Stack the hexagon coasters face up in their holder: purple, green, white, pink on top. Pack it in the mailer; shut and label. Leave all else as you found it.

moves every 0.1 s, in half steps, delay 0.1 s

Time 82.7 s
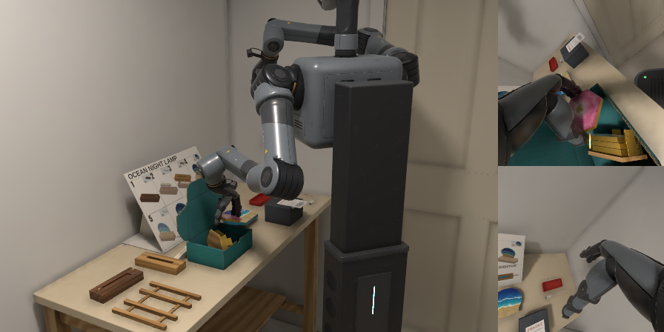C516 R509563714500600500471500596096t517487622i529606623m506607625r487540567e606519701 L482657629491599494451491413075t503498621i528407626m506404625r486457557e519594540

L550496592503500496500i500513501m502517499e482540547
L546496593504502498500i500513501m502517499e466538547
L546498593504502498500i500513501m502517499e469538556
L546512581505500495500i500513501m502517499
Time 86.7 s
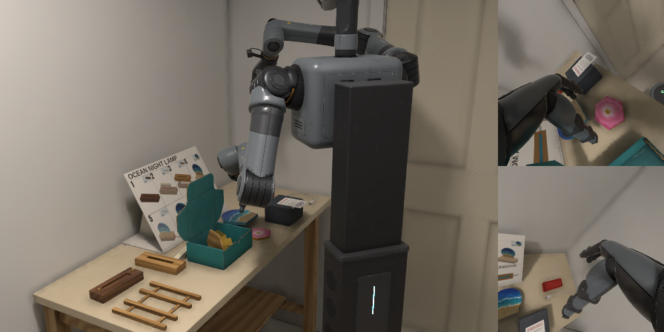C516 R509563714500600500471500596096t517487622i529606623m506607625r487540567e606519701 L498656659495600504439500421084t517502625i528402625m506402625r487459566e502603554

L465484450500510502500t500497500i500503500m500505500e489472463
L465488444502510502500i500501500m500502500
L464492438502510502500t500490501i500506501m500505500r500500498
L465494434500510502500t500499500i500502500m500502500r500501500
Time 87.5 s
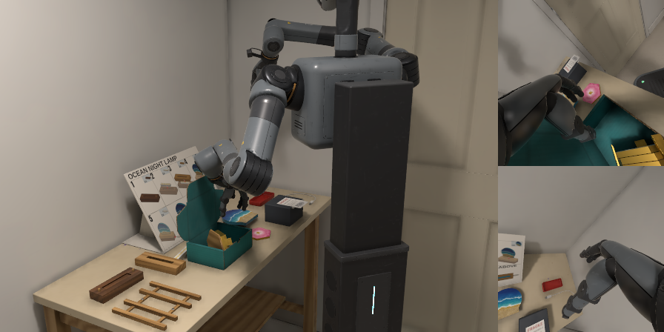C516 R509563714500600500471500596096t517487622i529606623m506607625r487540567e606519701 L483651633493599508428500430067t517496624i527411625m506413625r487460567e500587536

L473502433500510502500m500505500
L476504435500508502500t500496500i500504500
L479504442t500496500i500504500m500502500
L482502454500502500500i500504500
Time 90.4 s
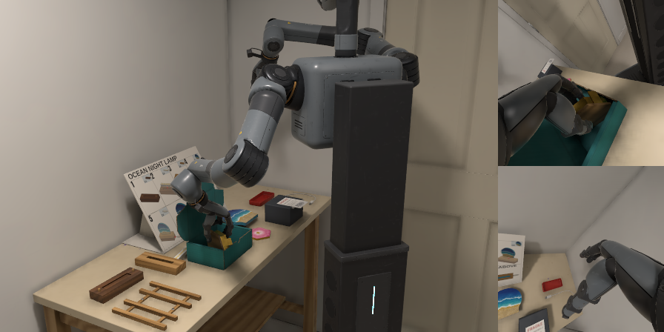C516 R509563714500600500471500596096t517487622i529606623m506607625r487540567e606519701 L472665611495600507416499446039t517481624i526425624m506425625r487460567e497580532

Lt500496500i500505500m500505500
Lt500496499i500500499m500501499r500500499
Lt501488496i500503498m500503497r500500497
Lt502480493i499508498m500508496
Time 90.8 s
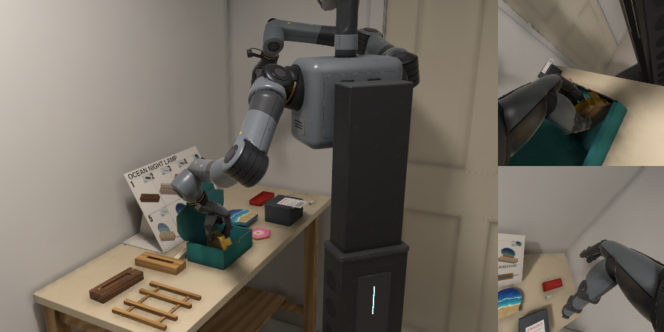C516 R509563714500600500471500596096t517487622i529606623m506607625r487540567e606519701 L472665611495600507416499446026t517474623i526431624m506431625r487460566e497580532

Lt502481494i499509498m500509496r500500497
Lt502481495i499511498m500511497r500500497
Li499512497m500511496r500500497
Lt502481494r500500497
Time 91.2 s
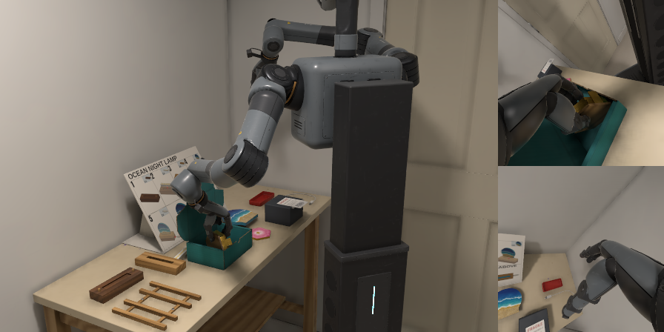C516 R509563714500600500471500596096t517487622i529606623m506607625r487540567e606519701 L472665611495600506416500446023t517471623i526431624m506432624r487459562e497580532

Lr500500497
Li499511498
Lr500499498
Lr500499498
hold
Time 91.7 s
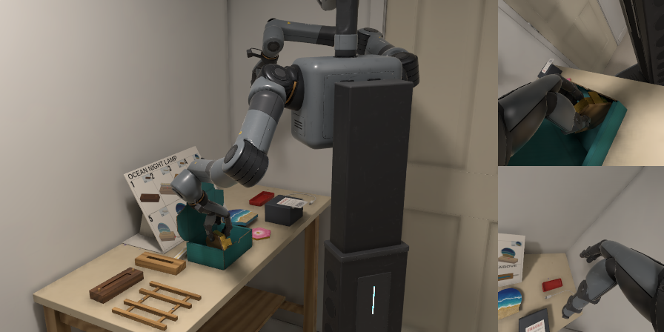C516 R509563714500600500471500596096t517487622i529606623m506607625r487540567e606519701 L472665611495600506416500446023t517472623i525432625m506432624r487459558e497580532

Li499511497r500499499
hold
Lm500510497r500499499
hold
hold
Lm500510496
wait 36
Lm500510497
hold
hold
Lm500510496
hold
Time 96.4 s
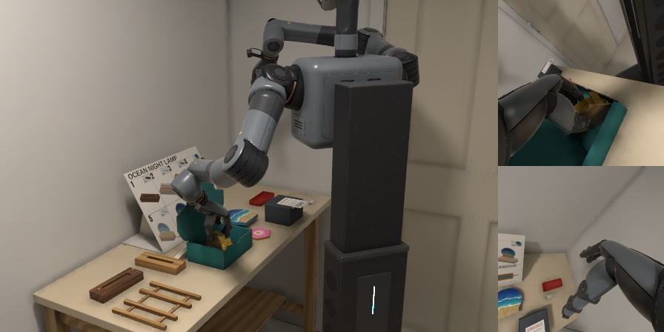C516 R509563714500600500471500596096t517487622i529606623m506607625r487540567e606519701 L472665611495600507416500446023t517472623i525432624m506432624r486457556e497580532

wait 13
L500488500500498500500
L498478500500494500500
L496472501502492500500
L496466501502490500500
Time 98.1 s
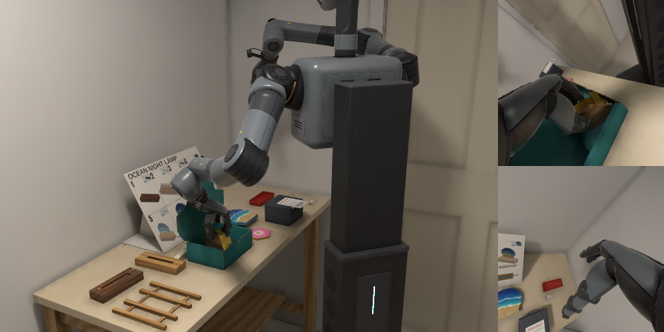C516 R509563714500600500471500596096t517487622i529606623m506607625r487540567e606519701 L472663611495600506417500444023t517472623i525432624m506433624r486457556e498579531

L494454499504486498500
L493444495505482493500
L491444489509482491500e535490488
L487452479513482488500e548504494
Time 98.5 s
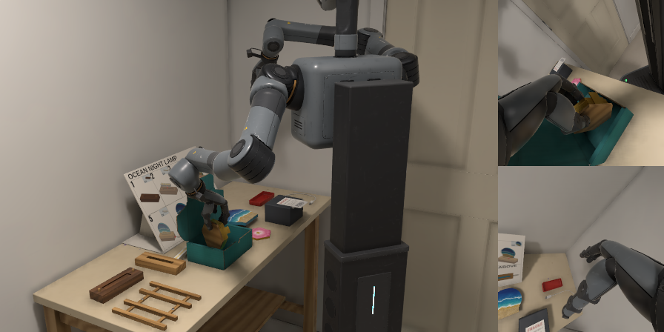C516 R509563714500600500471500596096t517487622i529606623m506607625r487540567e606519701 L471653611497600509424503436023t517472623i525432624m506433624r486457556e501576528

L483468464518486482500e555524505
L480480450523490477500e553542520
L479486444527492474500e544548529
L478492440527492474500e523538525
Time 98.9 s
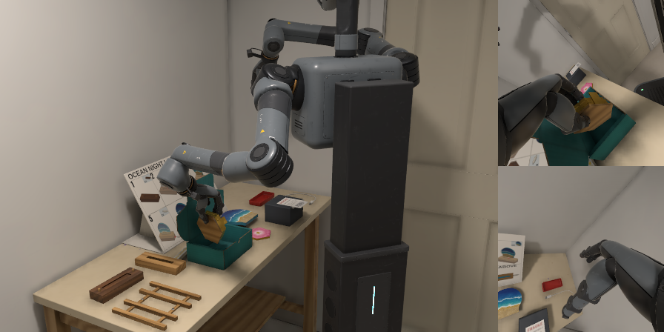C516 R509563714500600500471500596096t517487622i529606623m506607625r487540567e606519701 L467645604508597522433521429023t517472623i525432624m506433624r486457556e513580530

L480502438527492476500
L482510436528492478500
L481516432526492481500e474500501
L479520430524494481500
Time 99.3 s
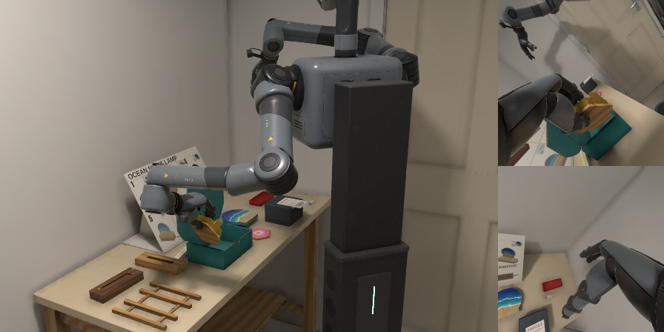C516 R509563714500600500471500596096t517487622i529606623m506607625r487540567e606519701 L463644591522587543444548432023t517472623i525432624m506433624r486457556e515586533

L482524436524494481500
L485528445524494483500e453510514
L492536465517496488500e451502510
L498544482509498493500e451502510
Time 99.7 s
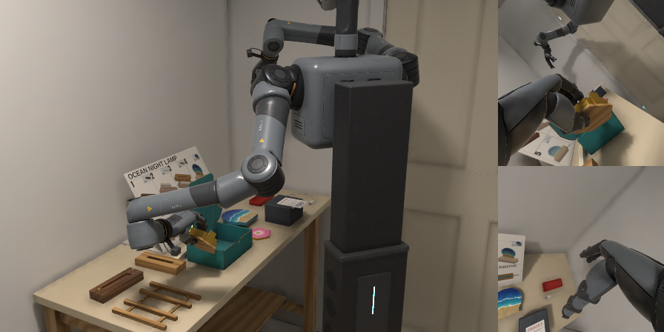C516 R509563714500600500471500596096t517487622i529606623m506607625r487540567e606519701 L460649577530574560455567441023t517472623i525432624m506433624r486457556e506588536

L501550494505500495500e454506516
L502552498503500496500e455510524
L502546502503500496500e461514527
L502536502504500498500e469512524
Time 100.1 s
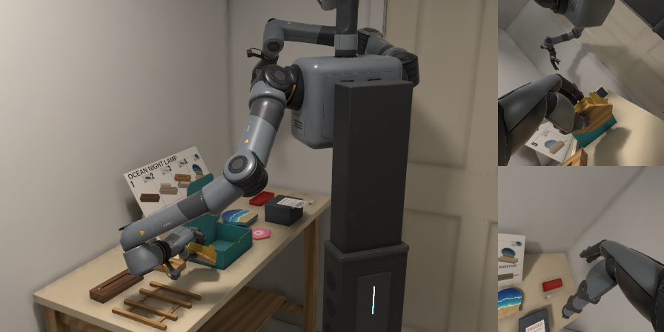C516 R509563714500600500471500596096t517487622i529606623m506607625r487540567e606519701 L459660575533568565459573445023t517472623i525432624m506433624r486457556e496589540

L502520502
Lm500509497
Li499511497
hold
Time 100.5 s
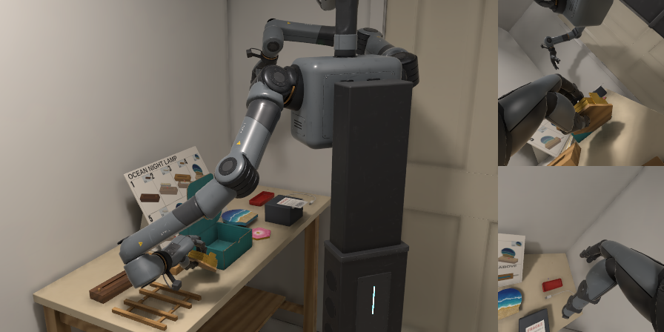C516 R509563714500600500471500596096t517487622i529606623m506607625r487540567e606519701 L460665575534567566460574446023t517472623i525432624m506433624r486457556e491591543

L500500500
hold
hold
hold
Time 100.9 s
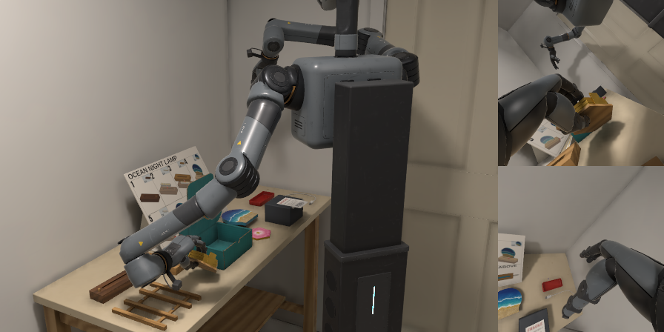C516 R509563714500600500471500596096t517487622i529606623m506607625r487540567e606519701 L460665575534567566460574446023t517472623i525432624m506433625r486457556e491591543

hold
hold
L502500502
L502504504t503481494
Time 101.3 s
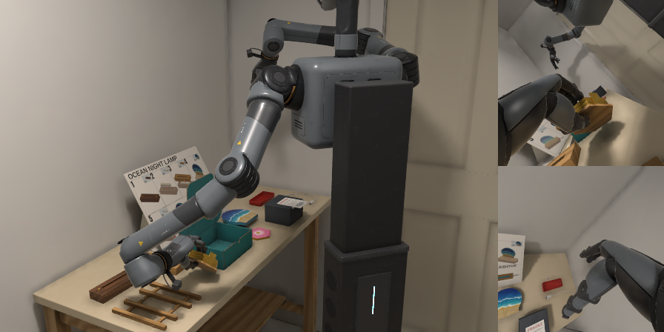C516 R509563714500600500471500596096t517487622i529606623m506607625r487540567e606519701 L460665575534567566460574446023t517472623i525432624m506433625r486457556e491591543

L503508506
L503508506
L505508505
L505508505
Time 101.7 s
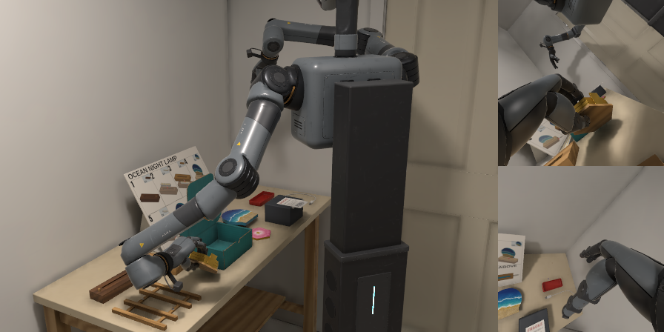C516 R509563714500600500471500596096t517487622i529606623m506607625r487540567e606519701 L460667576534567566460574446023t517472623i525432624m506433625r486457556e491592544

L502508504
L500508502
L500508500
L500510500
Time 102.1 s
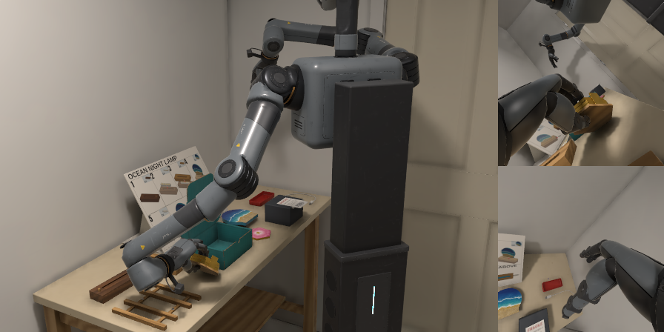C516 R509563714500600500471500596096t517487622i529606623m506607625r487540567e606519701 L461669577534567566460574446023t517472623i525432624m506433625r486457556e491593546

L500510500
L502510502
L500498500
hold
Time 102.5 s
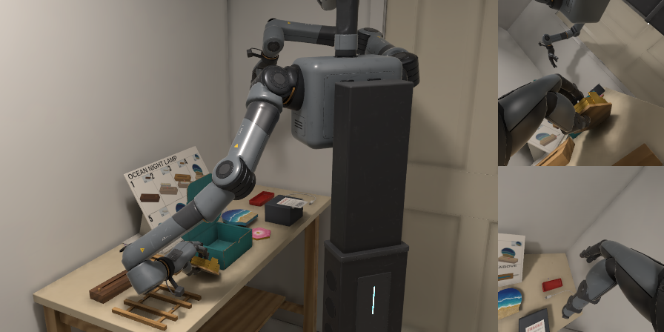C516 R509563714500600500471500596096t517487622i529606623m506607625r487540567e606519701 L461671577534567566460574446023t517472623i525432624m506433624r486457556e489594548

L500498500t502480494
L502500500
hold
hold
hold
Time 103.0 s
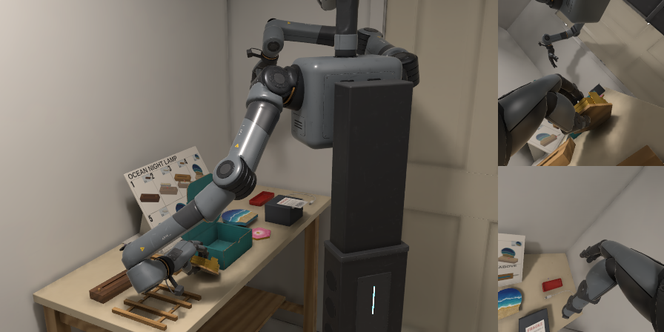C516 R509563714500600500471500596096t517487622i529606623m506607625r487540567e606519701 L461670577534567566460574446023t517472623i525432624m506433624r486457556e490594547

Lt501486496i499509497m500506497r500499499
hold
L502498500t501491498i500505499m500504499r500499500
Lt500498499i500501500m500501500r500501501
Lt500501500i500498501m500498501
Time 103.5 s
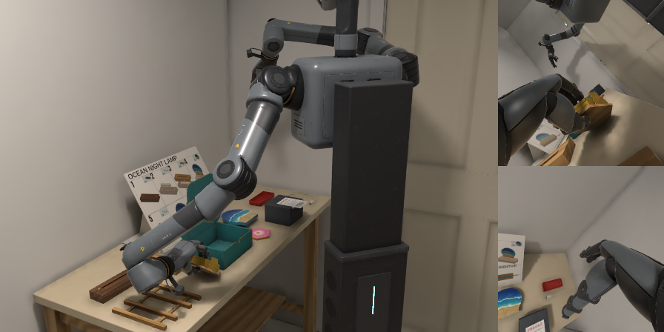C516 R509563714500600500471500596096t517487622i529606623m506607625r487540567e606519701 L461670577534567566460574446024t517473623i525432624m506433624r486456556e490594547

L500500500498500500500t500501500i500498500m500498500
L500502500t500499500i500499500m500499500
L500502500496500501500t501500500i500499500m500499500
L498504500496500501500t500504500i500496500m500496500
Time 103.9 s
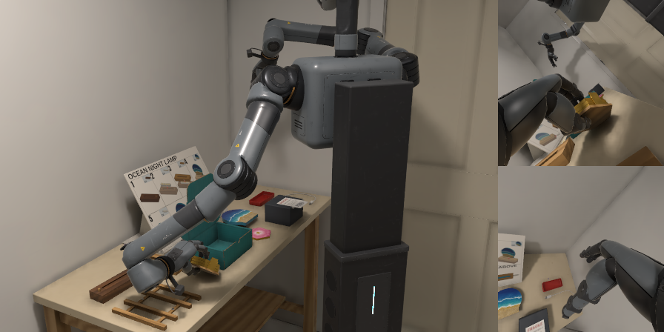C516 R509563714500600500471500596096t517487622i529606623m506607625r487540567e606519701 L461670577534568565460573445028t517475623i526430624m506431625r486457556e490594547

L498504500496498501500t500507500i501494500m500494500r500501505
L498502502494498501500t500505500i500497500m500496500
L500502500494500499500t500507500i500495500m500494500r500502506
L500504500496500499500i500497500m500496500r500501505
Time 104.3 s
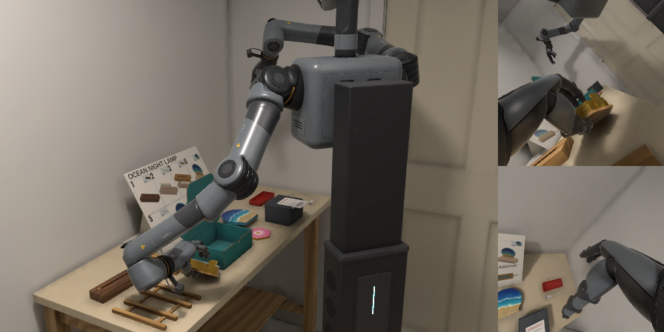C516 R509563714500600500471500596096t517487622i529606623m506607625r487540567e606519701 L460671577533570563460571442041t517483624i526425624m506426625r487459561e491593546

L500504500496498501500t500507499i501495500m500495500r500501504
L500506500494500501500r500500503
L500506500494502501500t500506500i500495500m500495500
L498508500494502501500i500496500m500496500
